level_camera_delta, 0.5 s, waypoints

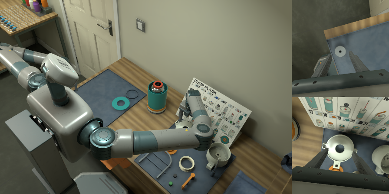R 279 1284 956, 0 100 0, 75 0 -66, 93. L -518 1300 1251, 0 100 0, 77 0 64, 68. Base. Camera 1393, 1 73 68, 100 -1 0

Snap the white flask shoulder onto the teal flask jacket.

R499542501500500500500 L500500500 B500500500
